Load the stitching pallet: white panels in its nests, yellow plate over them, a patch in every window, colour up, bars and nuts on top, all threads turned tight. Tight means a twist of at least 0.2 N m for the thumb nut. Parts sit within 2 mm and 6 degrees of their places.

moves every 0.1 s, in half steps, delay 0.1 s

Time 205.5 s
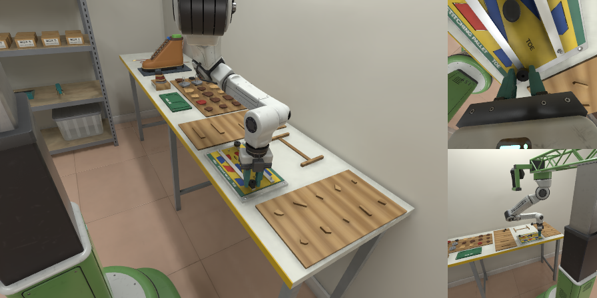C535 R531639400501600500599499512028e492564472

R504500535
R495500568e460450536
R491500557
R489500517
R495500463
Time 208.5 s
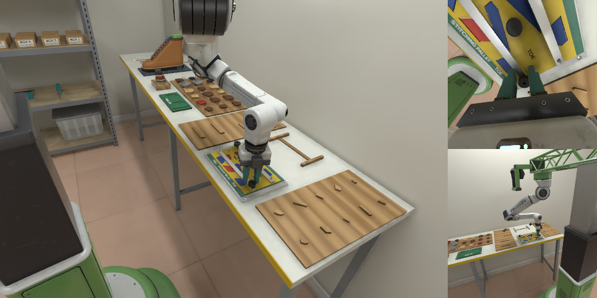C535 R530639406500600500599500512028e489562474

R508498440
R510498480
R504500535
R496500567e462450535
R491500558
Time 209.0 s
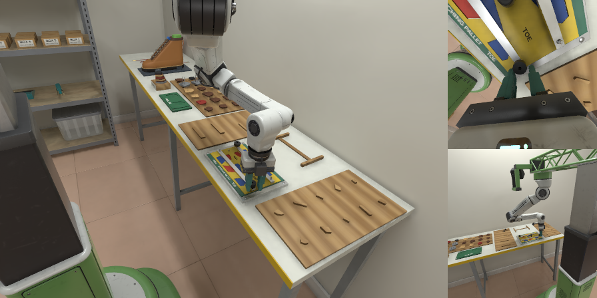C535 R531639401500600499599501511028e489562473

R492500518
R498500482
R504498469
R505498477
R503500490
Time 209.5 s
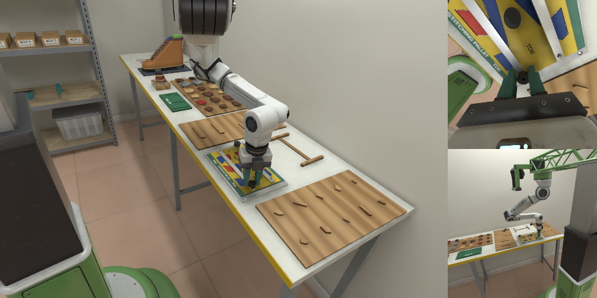C535 R531639402500600500599500511027e490564473

hold
R500500500500500500473
hold
hold
hold
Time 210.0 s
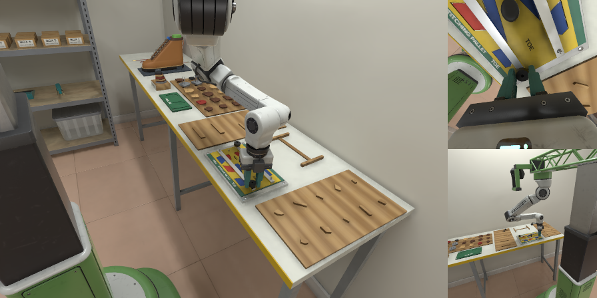C535 R531639402500600500599500511026e490564473

hold
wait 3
R500500500500534500500
R500500500500568500500
R500500500500582500500e578454521
R500498500500578500500
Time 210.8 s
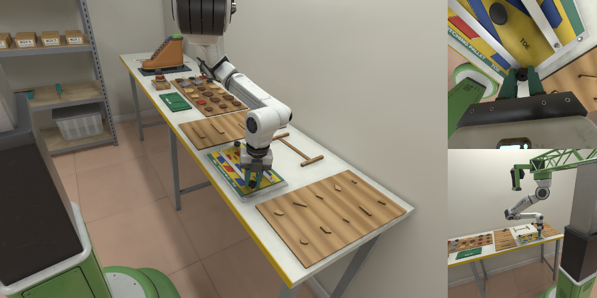C535 R531639402500600500598500481026e501557476

R500498500500550500500
R500498500500520500500
hold
hold
hold
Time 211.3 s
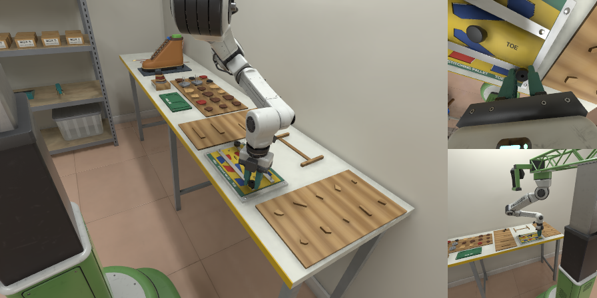C535 R531639402500600500588500453026e507554477

hold
R499498498
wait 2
R499498498500544500500
R499498498500582500500e582452503
R500498500500562500500
R500498500500524500500
hold
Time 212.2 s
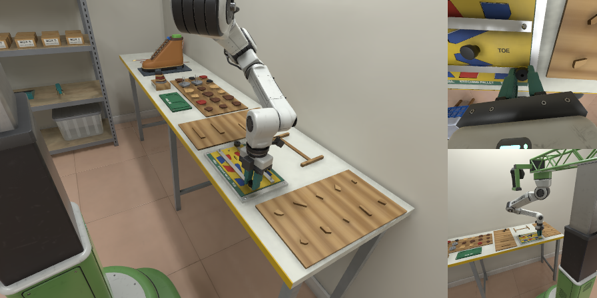C535 R531639402500600500564500423024e519547477

hold
R500498500500504500510
R500498500500502500509
hold
hold
hold
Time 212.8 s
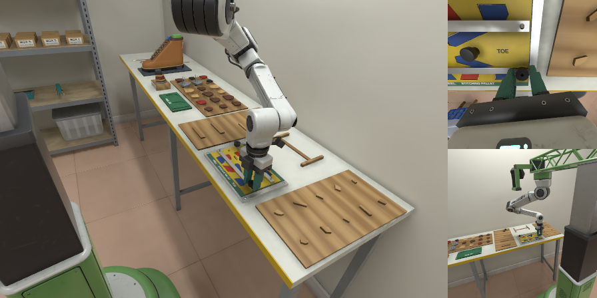C535 R531639402500600500563500423034e519547477

hold
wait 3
R500492500
R500484500500500500503
R501474502
R500470506
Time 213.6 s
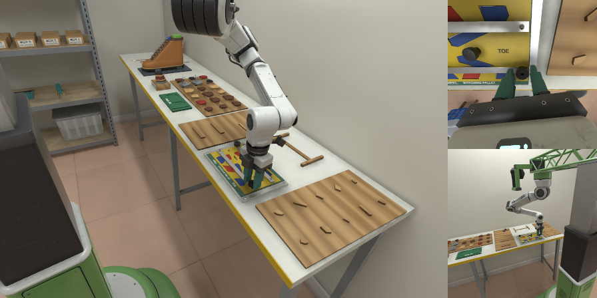C535 R531637402500600500563500422033e519545478

R505476526500496500500
R510488552500490500500
R517496583500484500500
R521498607500478500500
R522498620500476500500e429424532
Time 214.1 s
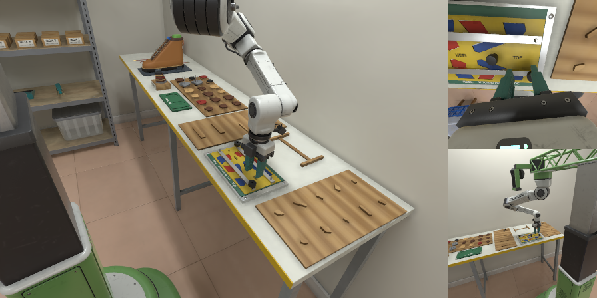C535 R534633416500600500569500428036e510530485

R523500623500476500500e414448522
R526500625500476500500e392482513
R526500625500476500500e388510502
R523500623499476498500e409510496
R523500623499474498500e441502496
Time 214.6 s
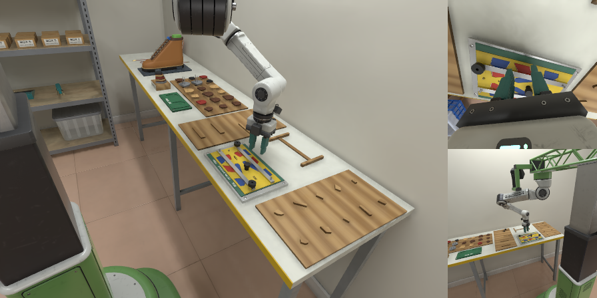C535 R540633446499600500583500444036e489525488

R525500623502474499500e455516493
R525500623502476499500e468522493
R523500623500476500500
R525500623500476500500
R525500623502476499500
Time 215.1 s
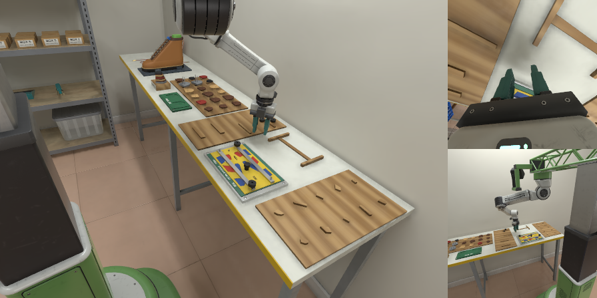C535 R547633483500600499594500467036e479529487

R523498623502476499500
R524498621502476499500
R525500616502476499500e549520500
R520504597500480500500e552520498
R513510572500486500500
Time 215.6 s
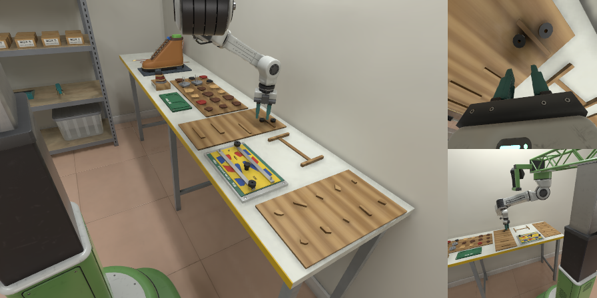C535 R553633515500600499599500489036e489534486

R508516540502492499500
R505520515
R503514503
R500508500
R500502500
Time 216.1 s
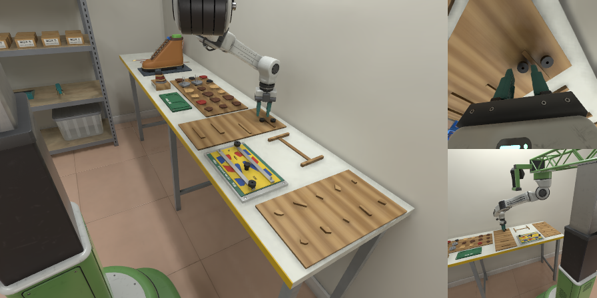C535 R555636523500600499600500494036e493538485

hold
hold
hold
hold
R502510499
R502522499
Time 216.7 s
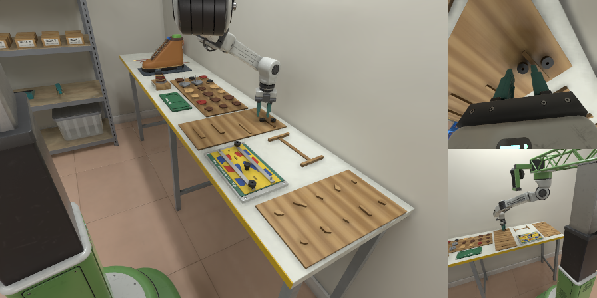C535 R555637523500600500600500494036e494539485

R502526499
R501522497
R500514500
R500506500
hold
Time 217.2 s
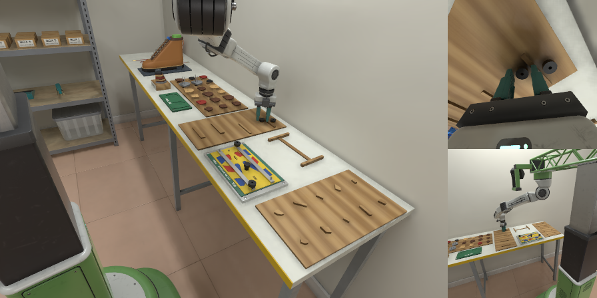C535 R555642523500600500600500494036e496543483

hold
R500500500500500500464
hold
hold
hold
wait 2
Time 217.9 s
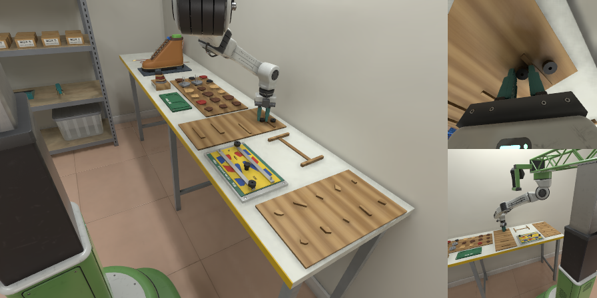C535 R556643523500600500600500494025e496543483

hold
hold
R497492499
R499482498
R499466492500498500500
R500456481500496500500e479460514
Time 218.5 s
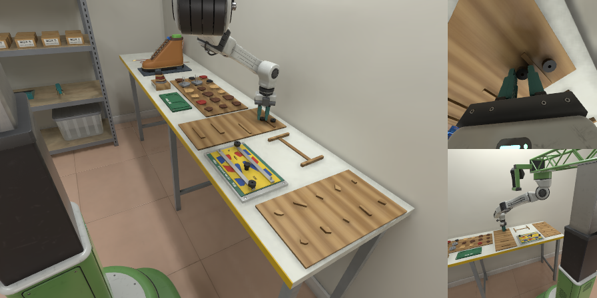C535 R555639522500600500600500494025e494540484

R496456455500492500500
R496466423500486500500
R494480396498482501500
R492490382498478501500e470474504
R491498376498476501500e484482504
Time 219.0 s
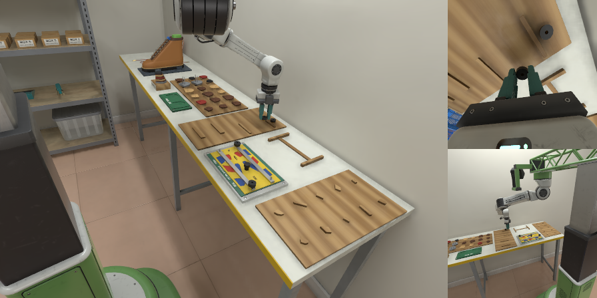C535 R554631501500600500600500508025e484530487

R493498375498476501500e492486503
R493500375498478501500
R491500376500478500500
R493500375500476500500
R493500375498476501500
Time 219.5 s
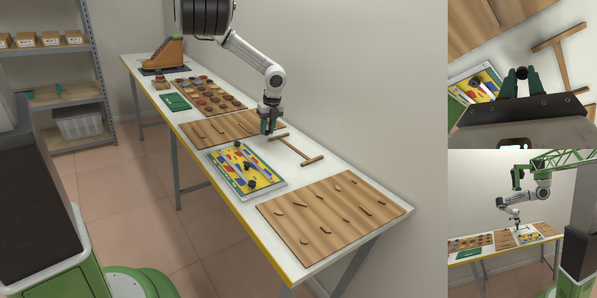C535 R552631467501600500596499529025e484530487

R493500375498476501500
R491500376500476500500
R491498376501478502500
R491498376499478503500
R494500377498476501500
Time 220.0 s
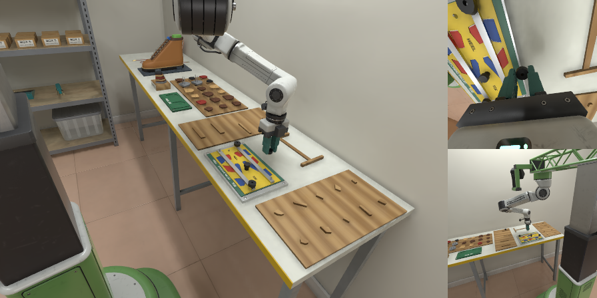C535 R549631433500600500587500549025e492542484

R493500386500478500500
R494500407500482500500
R495500434500488500500
R498500465500494500500
R500502487
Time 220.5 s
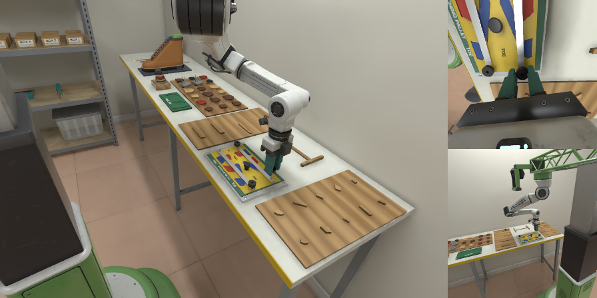C535 R548631412500600500580500560025e500555477

R501508497
R500512500
R500510500
hold
hold
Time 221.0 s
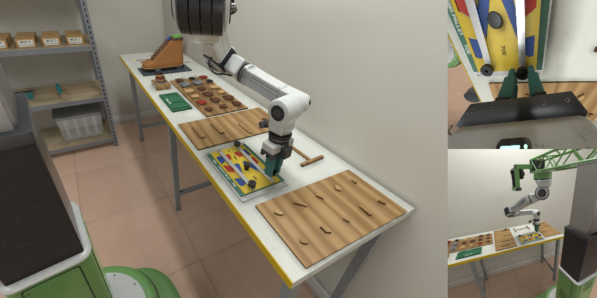C535 R548634411500600500580500560025e501556477

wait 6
R500504500
R500508500
R500510500
R500508500500502500500
R500508500500514500500
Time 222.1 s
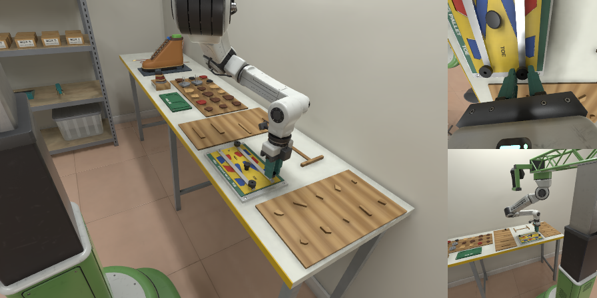C535 R548635411500600500580500560025e501557476

R500508500500530500500
R500508500500544500500
R500506500500548500500
R500502500500532500500
hold
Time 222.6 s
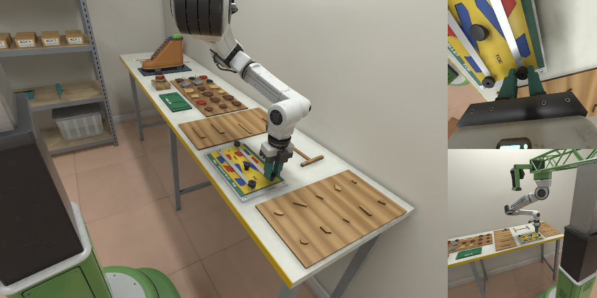C535 R548637411500600500595500532025e506552478

hold
R500502500500500500510
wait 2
R495502498
R494502494500498500503
R499502479
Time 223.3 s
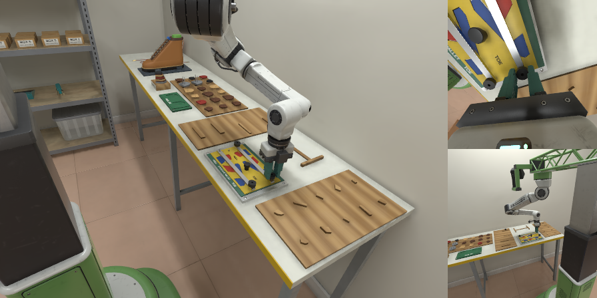C535 R548637411501600500595499530025e507551478

R504502464
R511502471
R513500500500500500492
R499500539
R483500566
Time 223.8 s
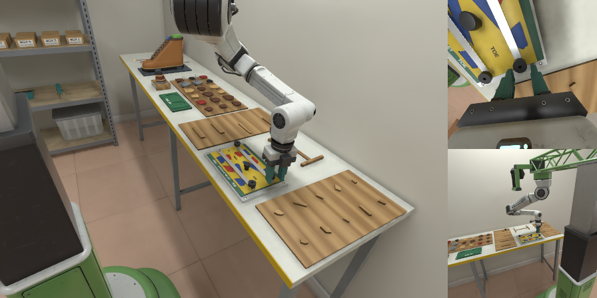C535 R550638410500600500595500530035e509553477

R477500549
R482500509
R501500461
R519500434
R520500444
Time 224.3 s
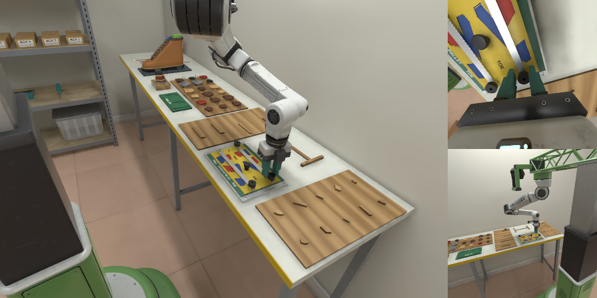C535 R549638410501600501595499530028e508553477

R513500483
R498500535
R483500566
R478500552
R486500514
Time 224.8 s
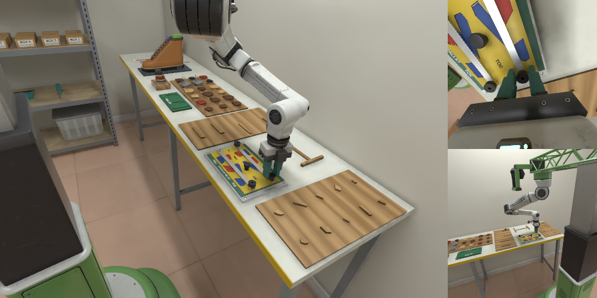C535 R547638416500600500595500530027e504549480

R502500463
R517500434
R518500445
R514500485
R498500535
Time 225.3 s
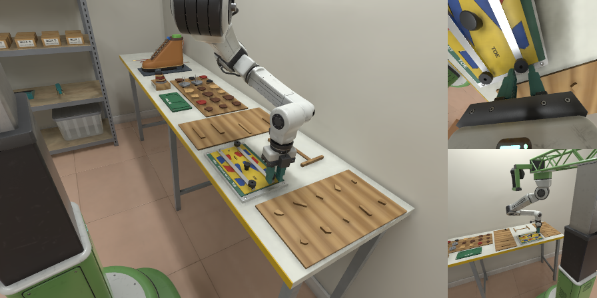C535 R550638407500600500595500530027e510555476

R482500564
R481500554
R486502515
R502500463
R517500434
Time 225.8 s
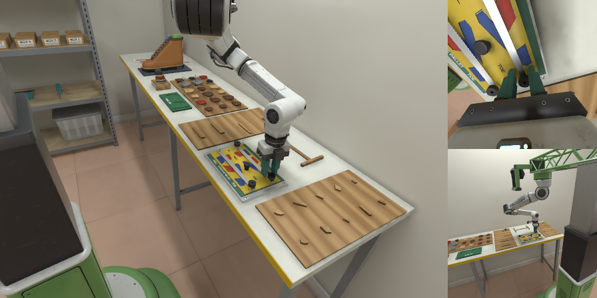C535 R547638415500600500595499530028e503550480

R518500445
R512500485
R498500537
R483500566
R480500552
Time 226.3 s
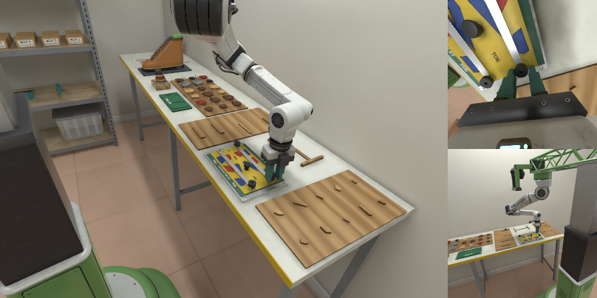C535 R548638413500600500595500530028e505551479

R486500514
R502500463
R517500434
R518500445
R511500483
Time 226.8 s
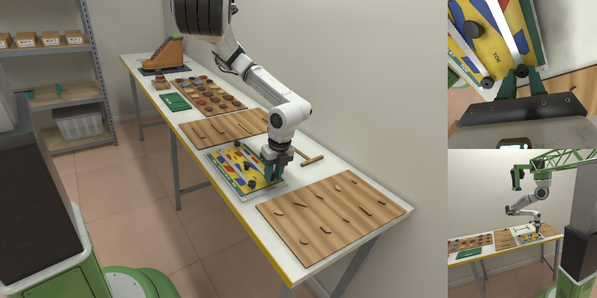C535 R549639407500600500595500530027e510555476

R498500535
R483500566
R481500554
R486500514
R501500461
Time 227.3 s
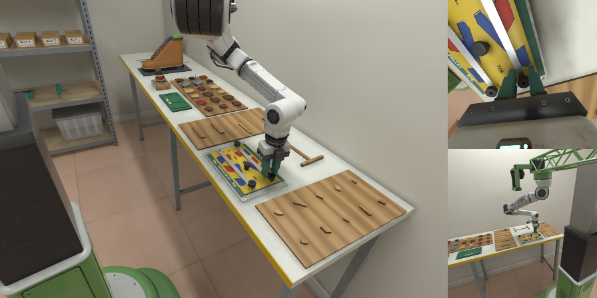C535 R547639416500600500595500530027e503550480

R517500434
R519500446
R511500483
R498500535
R483500566
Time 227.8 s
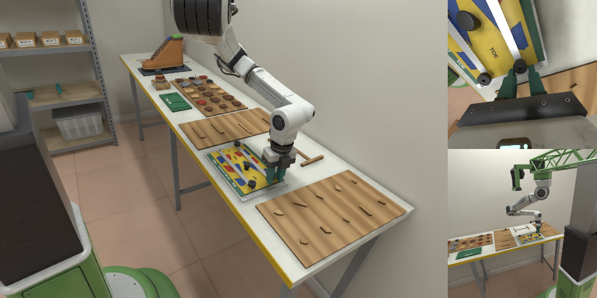C535 R549639409500600500595500530028e508554477

R478498552
R486498514
R504500463
R516500433
R518500445
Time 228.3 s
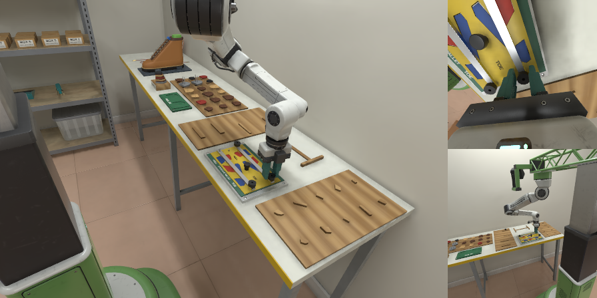C535 R549639409500600500595499530028e508554477

R514500485
R498500535
R481498566
R479498554
R486498514
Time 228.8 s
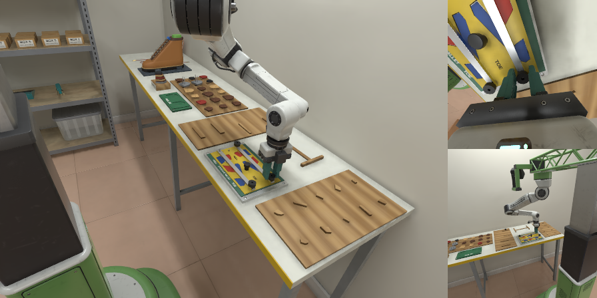C535 R547639415500600500595500530027e505552478

R504500463
R519500434
R520500442
R513500483
R498500535
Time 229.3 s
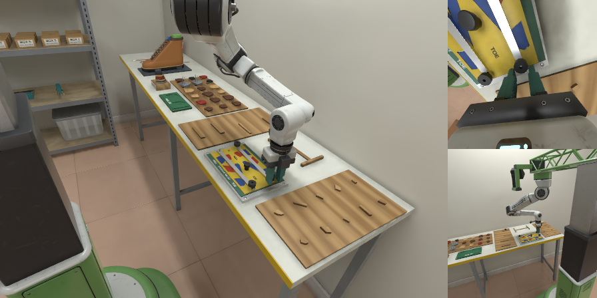C535 R550639407500600500595500530027e510556475

R483498566
R480498552
R488500515
R500500481
R509500471
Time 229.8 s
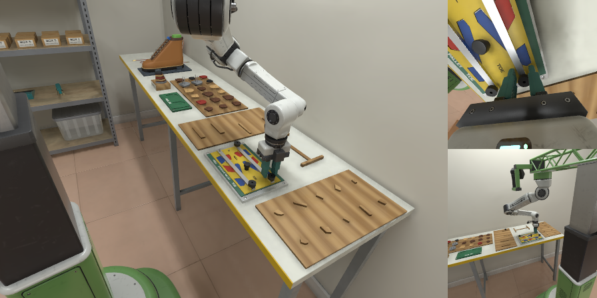C535 R547639415500600500595500530027e503550479

R509500478
hold
hold
R500498500500500500473
hold
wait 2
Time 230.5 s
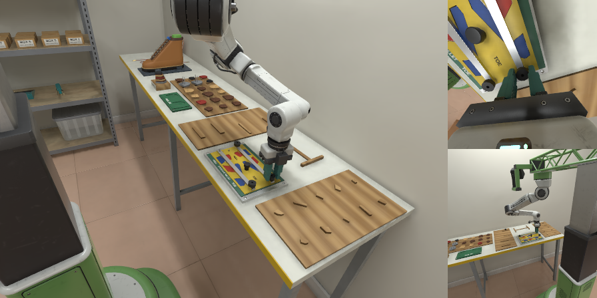C535 R548639411500600500595500530027e506553478

hold
hold
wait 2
R500500500500534500500
R500500500500568500500
R500500500500582500500
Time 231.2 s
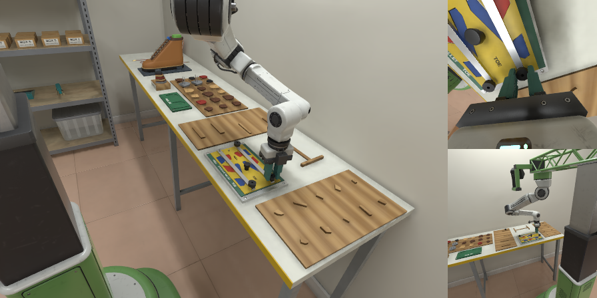C535 R548639411500600500598500522024e508551478

R500500500500580500500
R500500500500552500500
hold
R499500498500506500500
hold
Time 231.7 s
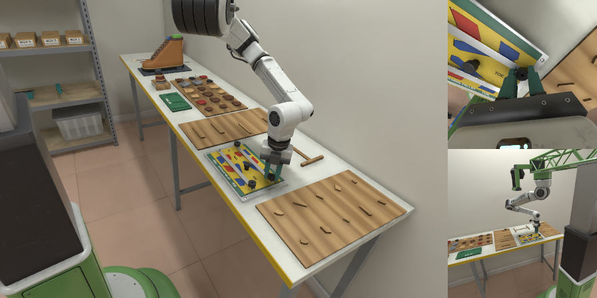C535 R548639411500600500596500471025e519542479

R499500498500502500510
R499500498500502500508
hold
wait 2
R500500500
hold
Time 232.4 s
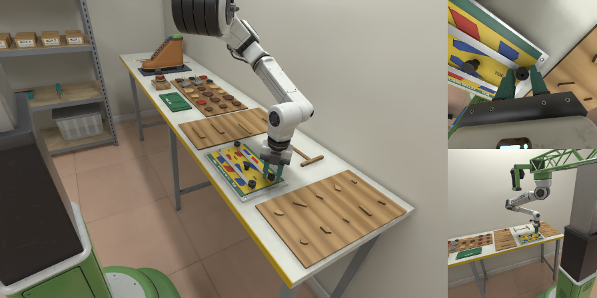C535 R548639411500600500595500470033e519542479

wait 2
R500492500
R501484502500500500503
R500476506
R502472518500498500500
R507478544500494500500
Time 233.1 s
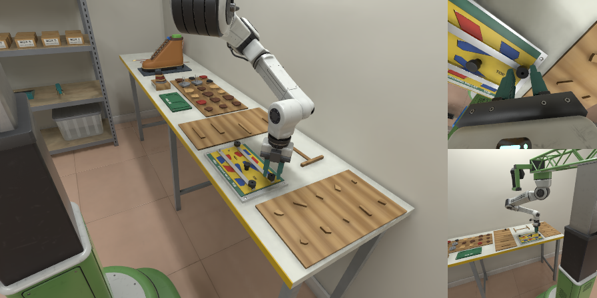C535 R548635412500600500595500470033e518538481

R514486574500490500500
R517494600500486500500
R520498616500484500500
R523500623500484500500
R523500623500484500500
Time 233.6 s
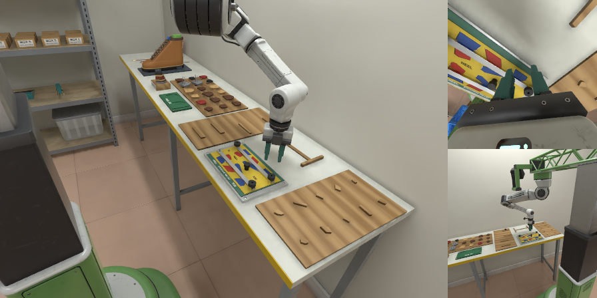C535 R553633436500600500598500481036e505526487

R521500624500484500500
R523500623500484500500
R523498623502484499500
R522498622502484499500
R521500622500484500500
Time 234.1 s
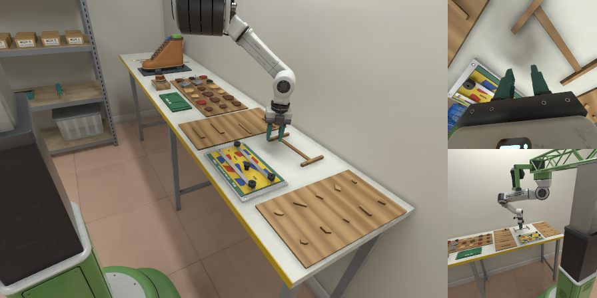C535 R559633467500600500600500495036e497523488

R521500624500484500500
R522500622502484499500e509516497
R522500622502484499500e517522494
R522500622502486499500e529530492
R520502616500486500500e538534488
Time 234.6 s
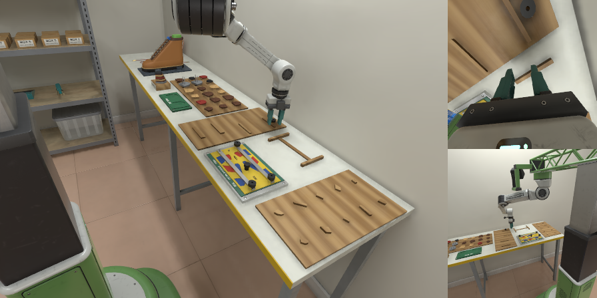C535 R565633503500600500599500511036e499530487

R519504593500488500500e544532486
R514510569502490499500e540530486
R508516540e528524488
R503520514
R501514504
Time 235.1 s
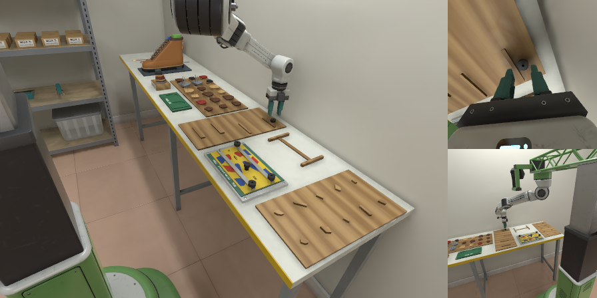C535 R569635522500600499598500520036e507537484

R502508499
hold
hold
hold
hold
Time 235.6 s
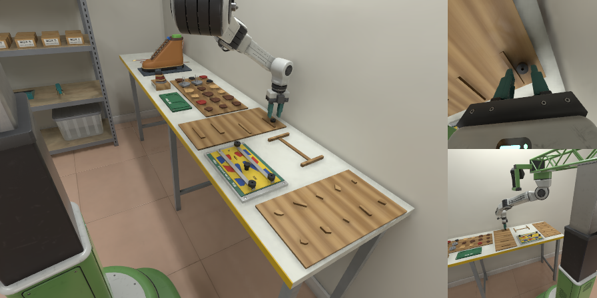C535 R569637523500600500598500519036e509538483

hold
R500510500500498500500
R500522500
R499524498
R500520500
R500514500
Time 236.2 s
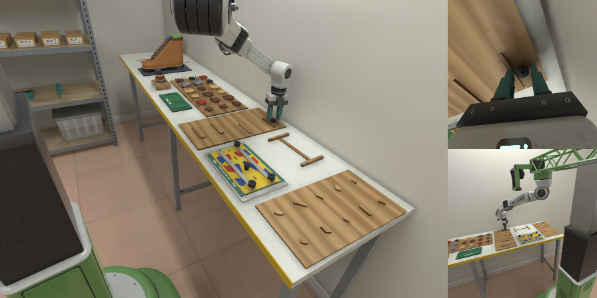C535 R569642523500600500598500520036e510542481

R500508500
hold
hold
R500498500500500500464
hold
hold
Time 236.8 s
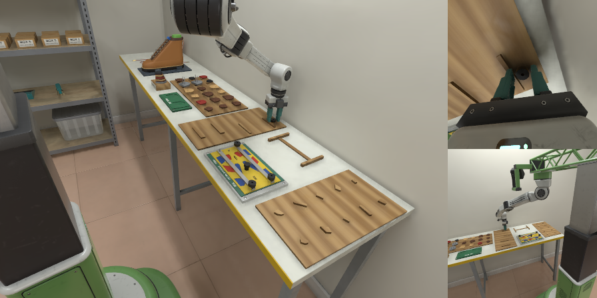C535 R569643523500600500598500520036e511543481

hold
hold
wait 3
R500492500
R499482498
R496466495500496500500
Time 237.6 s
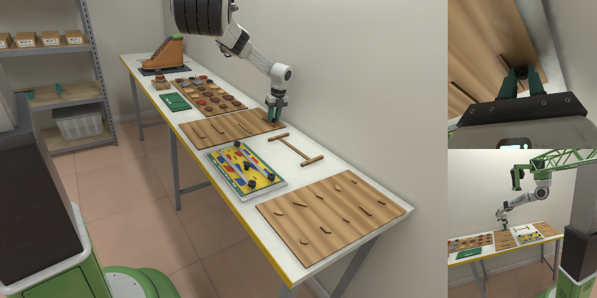C535 R569642523500600500598500520026e511542481

R489456487500492500500
R469458467500480500500e443448525
R447466442500468500500e424442525
R430478423498458501500e411448517
R421490411497450499500e412456510
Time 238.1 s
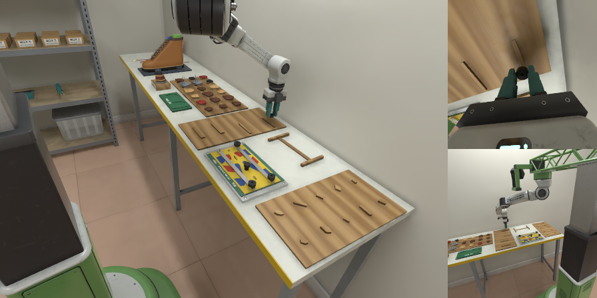C535 R563633516500600501594500534026e498531487

R418498406498448501500e409476501
R415500405498446501500e404496492
R416500407498446501500e400514483
R418500406498446501500
R420500408500446500500
